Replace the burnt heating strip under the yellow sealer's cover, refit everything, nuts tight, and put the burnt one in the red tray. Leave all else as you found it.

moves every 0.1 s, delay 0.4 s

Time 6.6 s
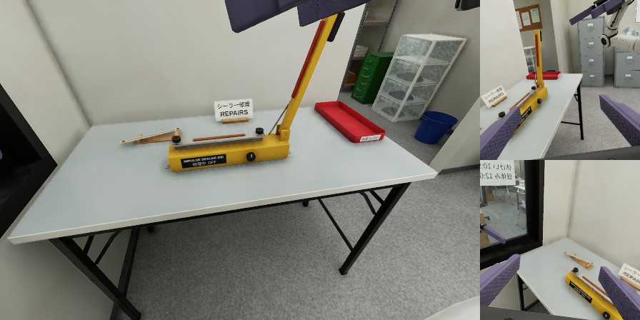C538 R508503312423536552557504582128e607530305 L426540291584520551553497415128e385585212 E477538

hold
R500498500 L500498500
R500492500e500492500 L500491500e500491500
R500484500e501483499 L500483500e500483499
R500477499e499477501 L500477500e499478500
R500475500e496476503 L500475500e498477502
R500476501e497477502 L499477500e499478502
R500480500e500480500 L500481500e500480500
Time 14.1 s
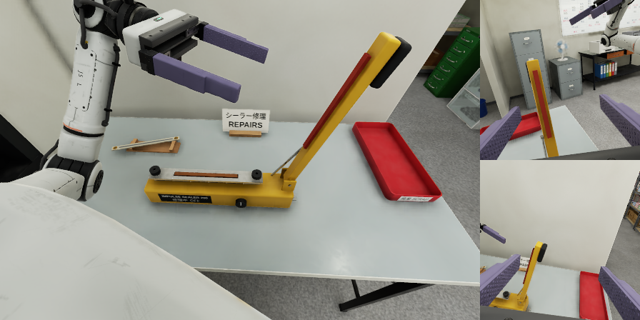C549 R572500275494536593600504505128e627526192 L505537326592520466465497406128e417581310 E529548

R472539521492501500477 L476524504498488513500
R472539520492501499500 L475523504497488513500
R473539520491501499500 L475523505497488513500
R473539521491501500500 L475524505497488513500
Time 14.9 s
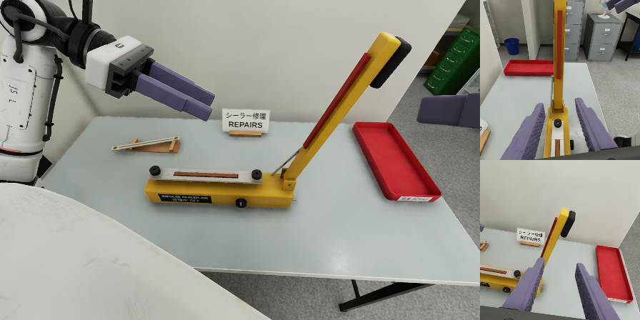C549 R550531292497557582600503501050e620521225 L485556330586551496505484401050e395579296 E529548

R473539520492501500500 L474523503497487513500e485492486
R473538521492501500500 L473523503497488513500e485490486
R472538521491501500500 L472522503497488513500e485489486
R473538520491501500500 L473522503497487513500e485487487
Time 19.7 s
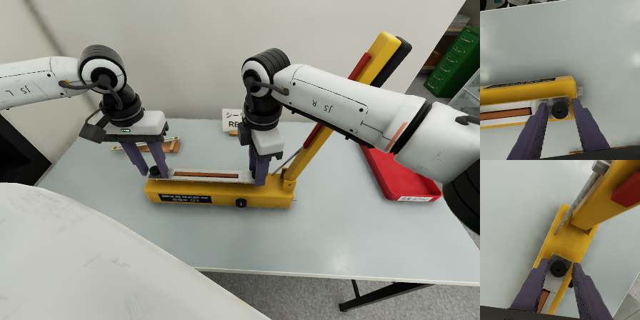C549 R510605328500600500522500402039e560536272 L444606332500600500400500509040e378536295 E529548

L500500500500500500500
hold
R501500498
hold
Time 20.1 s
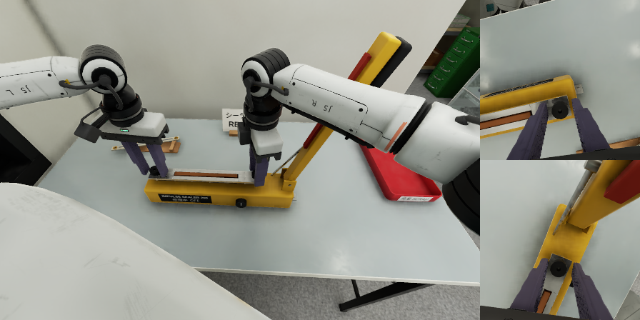C549 R510605328500600500520500402039e560536272 L444605332500600500401500514040e378536295 E529548

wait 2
R501500498499477500500 L500499500500477500500
R501500498499454500500 L500499500500454500500
R501500498499445499500 L500499500500445500500
R501500498499444499500 L499499500500445500500
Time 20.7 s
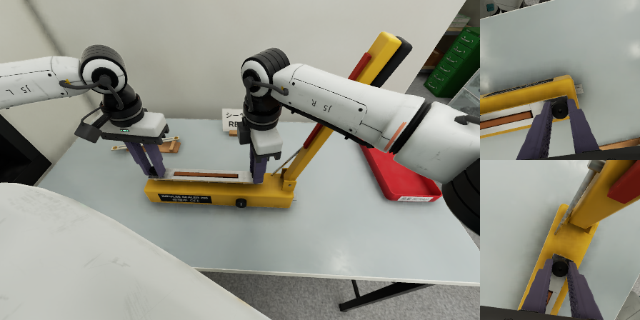C549 R509605328500600501520501402024e560536272 L444606332500600500401500514025e378536295 E529548

R501500499499444499500 L499499500500445500500
R501500499499445499500 L499499500500445500500
R500500499499445499500 L499499499500445500500
R500500499499445499500 L499499499500445500500
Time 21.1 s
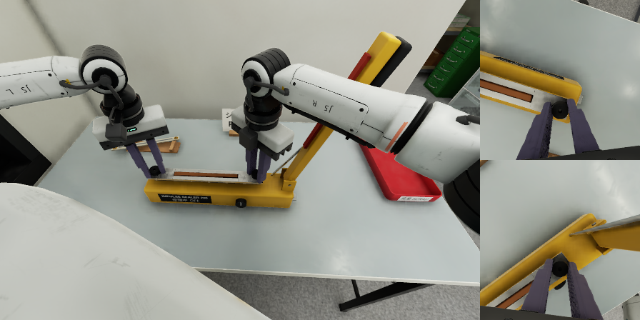C549 R509605328500600501575501434024e560536272 L444606332500600500413500451025e378536295 E529548

R500500499500445499500 L499499499500445500500
R500500499500445499500 L499499499500445500500
R499500499500445498500 L498499498500445500500
R499500499500445498500 L498499498500445500500
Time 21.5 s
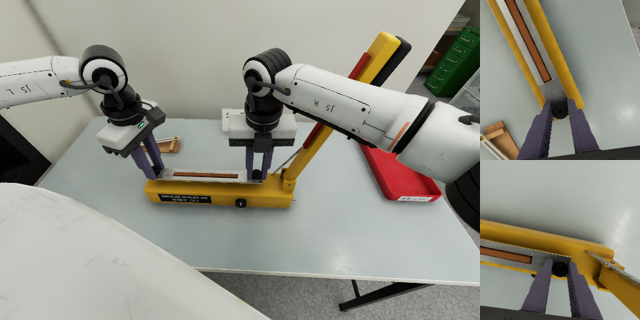C549 R510605328499600500599501512024e560536272 L444606332500600500478500402025e378536295 E529548

R499500499500445499500 L499499498499445500500
R499500499500445499500 L499499498499445500500
R498500498500445499500 L499499497499445500500
R498500498500444499500 L499499497499445500500
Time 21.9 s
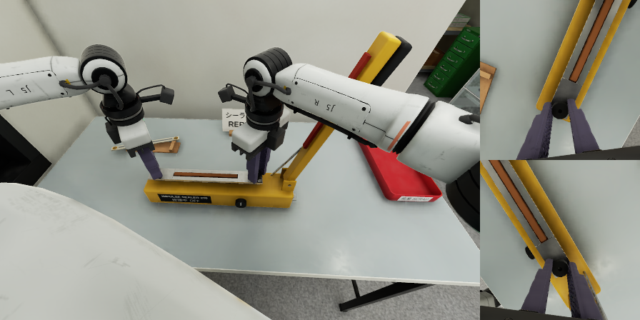C549 R510605328499600500567500575024e560536272 L444605332500600501549500413025e378537295 E529548

R498500498500444499500 L499499497499445499500
R498500498500445500500 L500499497499445499500
R498500497499445500500 L500499497499445499500e500499501
R499500497499445500500 L500499497499445499500
